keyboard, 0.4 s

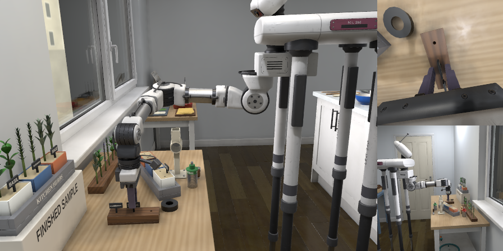R -188 473 873, 0 100 0, 3 0 -100, 24. Base. Camera 539, -1 25 97, 100 3 0

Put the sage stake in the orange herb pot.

> f1 q1 x24
